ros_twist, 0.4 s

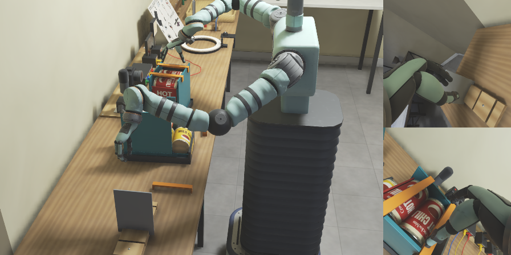R 528 -205 272, 0 0 -100, 100 0 0, 81, tips 13 -10 103, 18 89 104, 3 90 105. L 553 530 246, -12 9 -99, -33 -94 -4, 23, tips 13 -22 104, 17 -57 105, 4 -57 105. Base. Camera 129 1790 1177, 13 -84 -53, -99 -15 -1

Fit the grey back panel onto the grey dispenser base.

right_twist: {linear: {x: 0.000, y: 0.001, z: 0.000}, angular: {x: 0.00, y: 0.00, z: 0.00}}
right_gripper: {position: 0.081}
right_thumb: {thumb_x: 0.000, thumb_y: 0.000, thumb_z: 0.000}
right_index: {index_x: 0.000, index_y: 0.000, index_z: 0.000}
right_middle: {middle_x: 0.000, middle_y: 0.000, middle_z: 0.000}
left_twist: {linear: {x: -0.081, y: 0.210, z: -0.025}, angular: {x: 0.10, y: -0.30, z: 0.56}}
left_gripper: {position: 0.023}
left_thumb: {thumb_x: 0.000, thumb_y: 0.000, thumb_z: 0.000}
left_index: {index_x: 0.000, index_y: 0.000, index_z: 0.000}
left_middle: {middle_x: 0.000, middle_y: 0.000, middle_z: 0.000}
cmd_vel: {linear: {x: 0.000, y: 0.000}, angular: {z: 0.000}}
